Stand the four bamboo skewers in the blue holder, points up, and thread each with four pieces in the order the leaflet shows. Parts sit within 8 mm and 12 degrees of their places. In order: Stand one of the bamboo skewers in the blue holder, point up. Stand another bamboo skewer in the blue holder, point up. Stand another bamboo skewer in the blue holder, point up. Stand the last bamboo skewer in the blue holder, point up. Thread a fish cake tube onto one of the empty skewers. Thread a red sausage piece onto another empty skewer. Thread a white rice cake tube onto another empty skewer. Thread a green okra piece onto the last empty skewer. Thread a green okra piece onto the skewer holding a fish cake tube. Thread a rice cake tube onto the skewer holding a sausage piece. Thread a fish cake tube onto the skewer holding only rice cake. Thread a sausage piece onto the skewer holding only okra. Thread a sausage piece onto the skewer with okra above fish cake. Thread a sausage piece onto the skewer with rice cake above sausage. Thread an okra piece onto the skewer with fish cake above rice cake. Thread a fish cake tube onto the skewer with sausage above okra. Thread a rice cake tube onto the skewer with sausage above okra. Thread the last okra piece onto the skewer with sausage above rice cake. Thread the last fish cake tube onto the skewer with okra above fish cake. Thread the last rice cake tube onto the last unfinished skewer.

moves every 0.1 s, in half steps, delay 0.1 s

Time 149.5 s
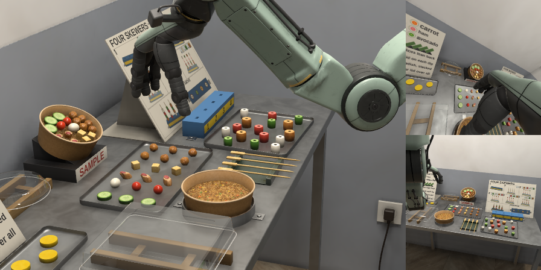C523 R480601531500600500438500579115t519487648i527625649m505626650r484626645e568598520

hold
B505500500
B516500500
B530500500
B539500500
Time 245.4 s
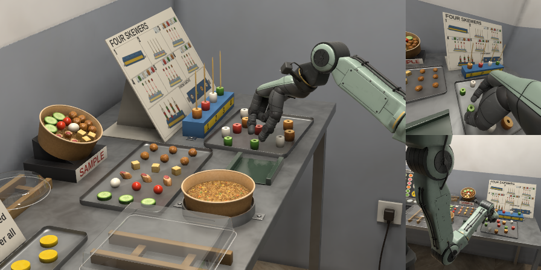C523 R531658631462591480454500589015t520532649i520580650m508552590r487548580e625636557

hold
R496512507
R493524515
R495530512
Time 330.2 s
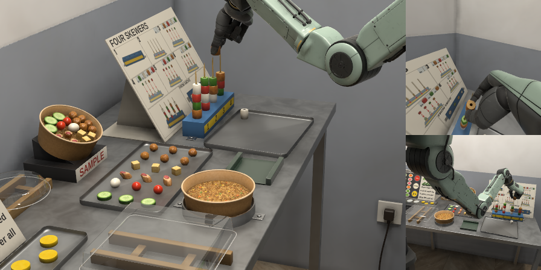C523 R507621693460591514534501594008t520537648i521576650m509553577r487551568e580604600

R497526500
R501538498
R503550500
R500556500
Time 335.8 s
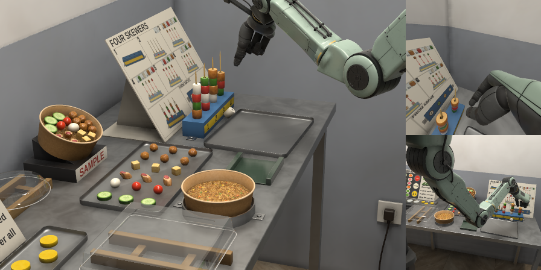C523 R524631698460591514534501594000t520545649i522567651m508553590r487548580e591613599

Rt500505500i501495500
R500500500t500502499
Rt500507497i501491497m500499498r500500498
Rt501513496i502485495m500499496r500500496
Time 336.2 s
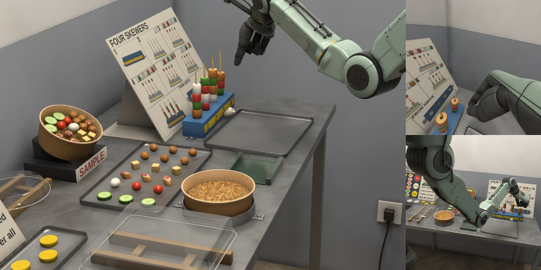C523 R524631698460591514534500594000t519548648i522562650m508552589r487548579e591613599

Ri502487495
R499512494500500503500t501509497i501491497
R499532489498498509500t501498499i500504500m500500501r500500501
R498554480500498516500t500489499i499511500m500500503r500500503
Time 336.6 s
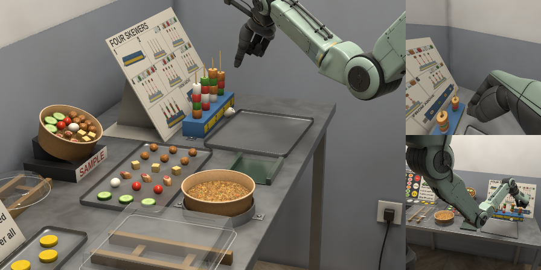C523 R523634697457590513534502594000t519546649i523560650m508552586r487548576e592614597

R497572472501498521500t500486500i498521502r500500504
R498582467499496523500t500489500i498521501m500501502r500500502
R500580469499496523500i499510500
R499564476500498518500t500499500
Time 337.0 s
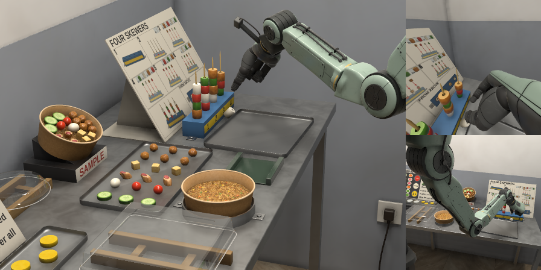C523 R522653690442581512530508595015t519533648i521581651m508553589r487548580e601623588

R500542484500500513500
R499522492501500508500
R499512494
R500508497
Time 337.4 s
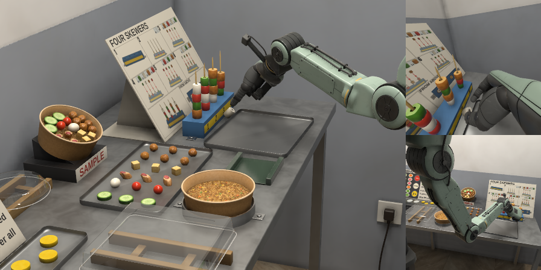C523 R522657688438577512530509595014t519533648i521580651m508553589r487548580e604625584

R500504500499500502500
R500502500
hold
Rt500501500
hold
